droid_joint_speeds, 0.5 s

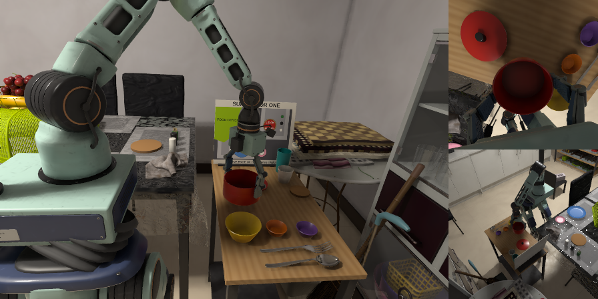R joints 38 40 -38 117 41 37 -49, 181 -399 827, 0 1 -100, -81 -58 0, 119. Torso joints 338. Base. Camera -494 -247 1248, 91 -12 -41, -10 -99 6

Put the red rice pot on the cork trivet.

[-0.08, -0.05, -0.09, 0.01, -0.03, 0.06, 0.04, 0.25, 0.000, 0.000, 0.000, 0.000]
